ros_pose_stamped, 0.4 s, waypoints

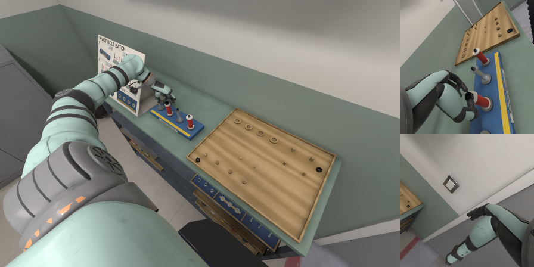R 406 -350 507, 0 0 -100, 100 0 0, 81, tips 13 -10 103, 18 89 104, 3 90 105. L 430 567 91, 0 1 -100, -62 78 0, 12, tips 14 -22 90, 14 -57 92, 5 -36 58. Base. Head 40 47. Camera 98 52 581, 45 44 -77, 64 -76 -6
right_pose: {position: {x: 0.4055, y: -0.3504, z: 0.5074}, orientation: {x: -0.707, y: -0.707, z: 0.001, w: 0.001}}
right_gripper: {position: 0.0806}
right_thumb: {thumb_x: 0.0126, thumb_y: -0.0104, thumb_z: 0.1033}
right_index: {index_x: 0.0178, index_y: 0.0890, index_z: 0.1043}
right_middle: {middle_x: 0.0034, middle_y: 0.0896, middle_z: 0.1053}
left_pose: {position: {x: 0.4300, y: 0.5666, z: 0.0911}, orientation: {x: -0.328, y: 0.945, z: 0.002, w: 0.002}}
left_gripper: {position: 0.0119}
left_thumb: {thumb_x: 0.0140, thumb_y: -0.0218, thumb_z: 0.0901}
left_index: {index_x: 0.0142, index_y: -0.0568, index_z: 0.0917}
left_middle: {middle_x: 0.0054, middle_y: -0.0358, middle_z: 0.0580}
base: {forward: 0.0000, left: 0.0000, turn_left: 0.000}
head: {pan: 0.701, tilt: 0.819}

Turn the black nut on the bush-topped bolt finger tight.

right_pose: {position: {x: 0.4046, y: -0.3500, z: 0.5078}, orientation: {x: -0.707, y: -0.707, z: 0.001, w: 0.001}}
left_pose: {position: {x: 0.4294, y: 0.5698, z: 0.0903}, orientation: {x: -0.655, y: 0.755, z: 0.005, w: -0.003}}
left_gripper: {position: 0.0124}
left_thumb: {thumb_x: 0.0141, thumb_y: -0.0221, thumb_z: 0.0899}
left_index: {index_x: 0.0139, index_y: -0.0569, index_z: 0.0916}
left_middle: {middle_x: 0.0054, middle_y: -0.0368, middle_z: 0.0620}
base: {forward: 0.0001, left: -0.0002, turn_left: 0.000}
